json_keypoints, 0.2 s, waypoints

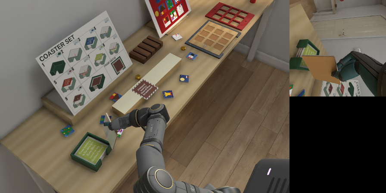R 562 44 173, 69 2 -73, 27 92 28, 1, tips 12 30 104, 18 43 106, 3 45 104. Base. Camera 6 386 1094, 47 -44 -76, -68 -73 0
{"arm": {"points": [479.0, 41.6, 260.2, 558.8, 34.3, 170.2, 564.4, 53.7, 176.1], "thumb": [12.3, 30.4, 104.1], "index": [17.8, 43.3, 105.9], "middle": [3.2, 44.7, 104.5]}, "base": [0.0, 0.0, 0.000]}

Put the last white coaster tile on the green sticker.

{"arm": {"points": [481.2, 62.9, 251.6, 562.3, 50.6, 163.5, 570.3, 67.5, 170.8], "thumb": [16.7, 60.2, 88.9], "index": [15.6, 23.1, 95.8], "middle": [4.4, 36.3, 99.9]}}
